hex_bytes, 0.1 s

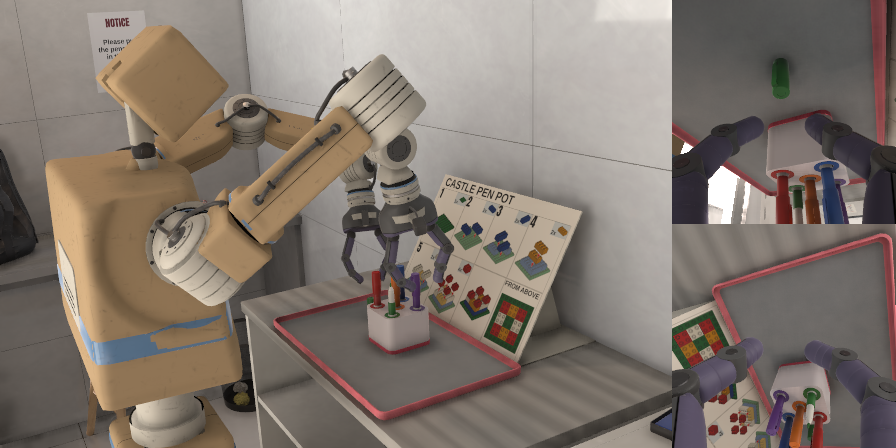R 112 431 1152, 20 98 10, -97 21 -12, 29, tips 0 -23 146, 0 23 146. L 32 541 1482, 5 91 -41, 99 0 12, 29, tips 0 23 146, 0 -22 147. Base. Camera 1439, -2 27 96, 100 7 0

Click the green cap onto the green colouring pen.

800800800800800800C488008008008008008008207F2875800800800C54800800800800800800800800800
